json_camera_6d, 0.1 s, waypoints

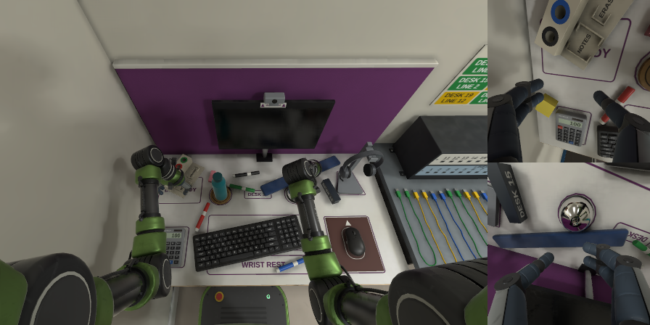R 235 58 919, 1 25 97, -91 40 -9, 44, tips 0 -31 145, 12 29 146, -12 30 146. L -285 116 912, -22 53 82, 98 13 17, 75, tips 0 47 145, 12 -46 146, -12 -46 147. Base. Head 0 57. Camera 1689, 0 -54 -84
{"right": {"position": [0.235, 0.058, 0.919], "rotation": [0.408, 0.883, -0.233, -0.913, 0.397, -0.093], "gripper": 0.044, "thumb": [0.000, -0.031, 0.145], "index": [0.012, 0.029, 0.146], "middle": [-0.012, 0.030, 0.146]}, "left": {"position": [-0.285, 0.116, 0.912], "rotation": [0.020, -0.838, 0.545, 0.976, 0.134, 0.171], "gripper": 0.075, "thumb": [0.000, 0.047, 0.145], "index": [0.012, -0.046, 0.146], "middle": [-0.012, -0.046, 0.147]}, "base": [0.000, 0.000, 0.000], "head": [0.000, 0.996]}

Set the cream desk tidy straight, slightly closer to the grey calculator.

{"right": {"position": [0.235, 0.059, 0.918], "rotation": [0.409, 0.881, -0.239, -0.912, 0.398, -0.096], "gripper": 0.044, "thumb": [0.000, -0.031, 0.145], "index": [0.012, 0.029, 0.146], "middle": [-0.012, 0.030, 0.146]}, "left": {"position": [-0.300, 0.058, 0.962], "rotation": [0.385, -0.774, 0.502, 0.903, 0.429, -0.030], "gripper": 0.076, "thumb": [0.000, 0.047, 0.145], "index": [0.012, -0.046, 0.146], "middle": [-0.012, -0.046, 0.147]}, "base": [0.000, -0.001, 0.000], "head": [0.017, 0.988]}
